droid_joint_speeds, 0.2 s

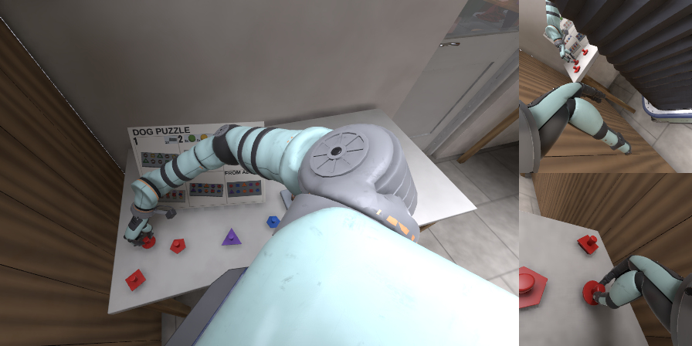R joints 57 28 -85 58 -76 40 103, 470 -60 794, -1 0 -100, 12 99 0, 5, tips 13 26 104, 14 50 105, 6 36 59. L joints -55 59 -10 121 92 -26 -68, 68 331 814, 0 0 -100, -62 79 0, 81, tips 13 10 103, 18 -89 104, 3 -90 105. Torso joints 354. Base. Head -55 52. Camera 50 -60 1477, 33 -50 -80, -82 -57 3

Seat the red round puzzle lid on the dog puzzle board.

[0.12, 0.15, -0.07, 0.28, -0.05, 0.00, 0.20, 1.00, 0.000, 0.000, 0.000, 0.000, 0.000, 0.000, 0.000, 0.001, -0.012, 0.00, 0.00, 0.00, 0.00, 0.00, 0.00, 0.00, 0.00, 0.000, 0.000, 0.000, 0.000, 0.000, 0.000, 0.000, 0.000, 0.000, 0.000, 0.000, 0.000, 0.00, 0.00, 0.00]
